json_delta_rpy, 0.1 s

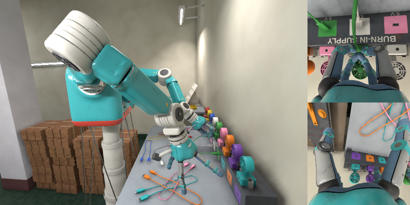R 408 -421 136, 33 7 -94, 51 83 24, 126, tips 0 -72 123, 91 0 113, 0 72 123, -91 0 113. L 590 -44 109, 75 -14 -65, -31 79 -53, 6, tips 0 13 120, 13 0 121, 0 -6 116, -2 0 115. Base. Camera 318 -886 465, -6 98 -19, 100 5 -5

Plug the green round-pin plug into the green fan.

{"left": {"grip": 0.00}}
